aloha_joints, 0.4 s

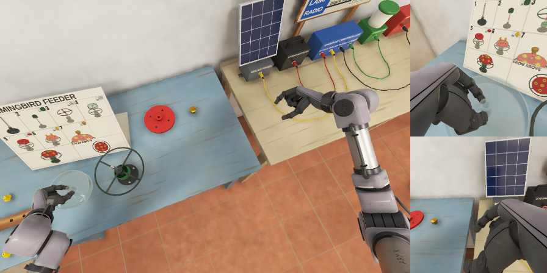R joints 10 37 102 66 -71 23, 521 -331 228, -9 62 -78, 99 0 -11, 32, tips 15 14 125, 23 78 126, 5 44 74, -11 40 66, -27 38 59. L joints -37 46 115 -1 -47 107, 360 463 125, 35 -29 -89, -53 -85 7, 4, tips 14 -33 123, 22 -61 125, 5 -44 66, -11 -40 59, -27 -38 53. Torso joints 618. Base. Camera 215 -8 855, 36 -5 -93, -15 -99 0
[-0.639, 0.795, 2.010, -0.024, -0.823, 1.863, 0.04, 0.014, -0.033, 0.123, 0.022, -0.061, 0.125, 0.005, -0.044, 0.066, -0.011, -0.040, 0.059, -0.027, -0.038, 0.053, 0.174, 0.652, 1.788, 1.144, -1.239, 0.404, 0.33, 0.015, 0.014, 0.125, 0.023, 0.078, 0.126, 0.005, 0.044, 0.074, -0.011, 0.040, 0.066, -0.027, 0.038, 0.059, 0.618, 0.000, 0.000, 0.000]

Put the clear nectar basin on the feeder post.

[-0.519, 0.700, 2.275, 0.023, -1.174, 1.718, 0.00, 0.018, -0.045, 0.120, 0.021, -0.049, 0.120, 0.005, -0.045, 0.063, -0.012, -0.042, 0.056, -0.027, -0.039, 0.051, 0.175, 0.653, 1.788, 1.143, -1.239, 0.404, 0.33, 0.015, 0.013, 0.125, 0.023, 0.078, 0.126, 0.005, 0.044, 0.074, -0.012, 0.040, 0.065, -0.027, 0.038, 0.059, 0.618, 0.000, 0.000, 0.000]
